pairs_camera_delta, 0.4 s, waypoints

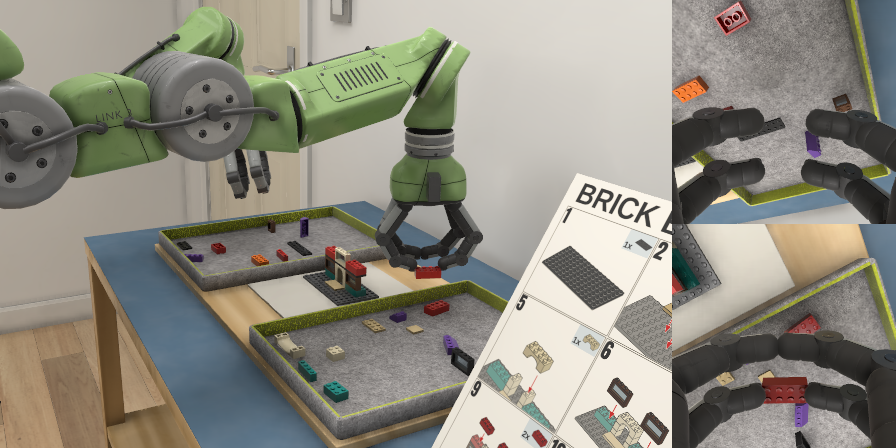R 115 54 959, 1 94 34, 100 -2 3, 0, tips 18 -10 130, 18 3 130, -18 21 130, -18 -21 131. L -130 -49 1205, 23 93 30, -3 -30 95, 24, tips 19 20 131, 18 -20 130, -18 -20 130, -18 20 130. Base. Camera 425, 1 -95 -31

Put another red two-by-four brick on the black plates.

R: position x=-38 y=-11 z=+34 rotation rx=+0.3 ry=+36.3 rz=+12.2 thumb thumb_x=+0 thumb_y=+2 thumb_z=+0 index index_x=+0 index_y=-2 index_z=-1 middle middle_x=+0 middle_y=-3 middle_z=-1 ring ring_x=+0 ring_y=+3 ring_z=-1 | L: position x=+0 y=+0 z=-1 grip=-1 thumb thumb_x=+0 thumb_y=-1 thumb_z=+0 index index_x=+0 index_y=+0 index_z=+0 middle middle_x=+0 middle_y=+1 middle_z=+0 ring ring_x=+0 ring_y=+0 ring_z=+0 | base forward=+0 left=+0 turn_left=+0.0
